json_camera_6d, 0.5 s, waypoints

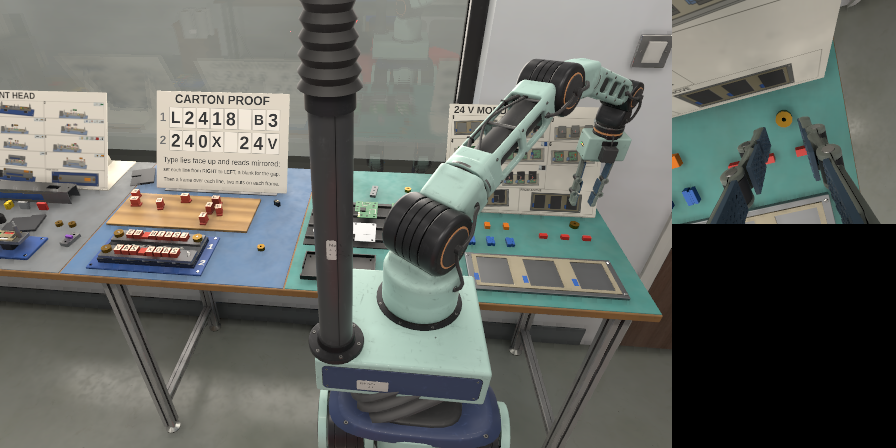R 654 -71 1201, 2 81 59, 99 5 -10, 35. Base. Camera 746, -2 -81 -59
{"arm": {"position": [0.654, -0.071, 1.201], "rotation": [0.110, -0.588, 0.801, 0.994, 0.051, -0.098], "gripper": 0.035}, "base": [0.000, 0.000, 0.000]}

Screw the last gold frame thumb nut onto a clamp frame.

{"arm": {"position": [0.652, -0.025, 1.227], "rotation": [0.108, -0.592, 0.799, 0.994, 0.046, -0.100], "gripper": 0.035}, "base": [0.000, 0.000, 0.000]}
